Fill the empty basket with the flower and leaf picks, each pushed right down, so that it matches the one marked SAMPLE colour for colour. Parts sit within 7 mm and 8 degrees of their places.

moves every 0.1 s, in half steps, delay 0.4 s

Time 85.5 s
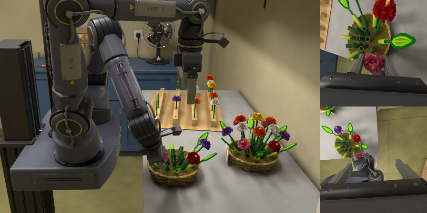C523 R523587466500600500505500400110e451523438 L507657494527581552512551415046e460550505

hold
hold
L494482491
L487462478498500500500
L478440466495500503500
L475424460487500507500
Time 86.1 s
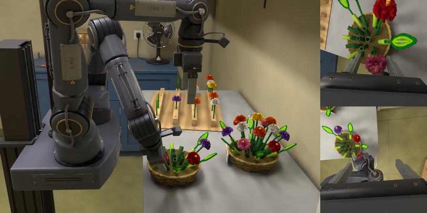C523 R523587466500600500505500400110e450523438 L508658495527581552512551415062e461550505

L480412465478498511500
L487412478472498514500
L494410493469500517500
L499414504471500517500
L502424510476500513500
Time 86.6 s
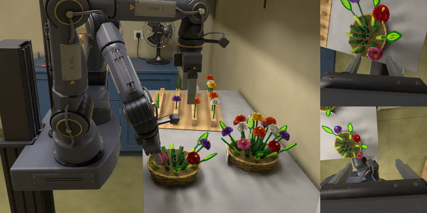C523 R523587466500600500505500400110e450523438 L503641486523587544510543410062e458541513

L500446510487500507500
L499470506495500503500
hold
hold
hold
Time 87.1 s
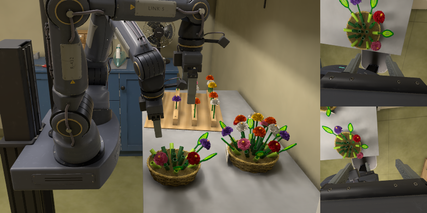C523 R523587466500600500505500400110e450523438 L503620486512597522505522403062e460528533

B500500499
B497503494
B493507485
B487513475
B482518464
B478523455
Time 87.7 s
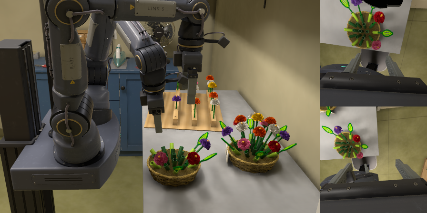C523 R523587466500600500504500400110e449523438 L503619486511597522505521402062e460528534

B474528445
L498498502 B471532439
B467536431
B464539426
B463541423
